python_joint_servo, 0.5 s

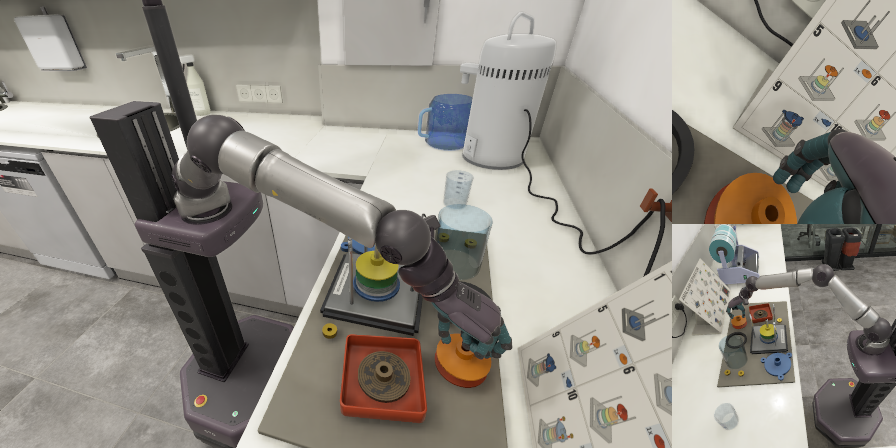R joints 36 59 31 49 -16 40 -17, 760 -235 75, 2 0 -100, 100 -3 2, 47, tips 15 15 125, 23 77 126, 6 78 125, -10 40 66, -21 39 60. Torso joints 726. Base. Camera 689 -626 567, -29 76 -57, 94 33 -5
arm.servo_j([0.620, 1.035, 0.539, 0.850, -0.286, 0.696, -0.288])
arm.gripper.move(0.047)
arm.move_thumb(0.015, 0.015, 0.125)
arm.move_index(0.023, 0.077, 0.126)
arm.move_middle(0.006, 0.078, 0.125)
arm.move_ring(-0.010, 0.040, 0.066)
arm.move_little(-0.021, 0.039, 0.060)
torso.move(0.726)
base.move(0.000, 0.000, 0.000)

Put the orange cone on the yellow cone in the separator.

arm.servo_j([0.619, 1.052, 0.534, 0.862, -0.287, 0.668, -0.291])
arm.gripper.move(0.030)
arm.move_thumb(0.015, 0.024, 0.125)
arm.move_index(0.023, 0.067, 0.126)
arm.move_middle(0.006, 0.068, 0.125)
arm.move_little(-0.021, 0.039, 0.059)
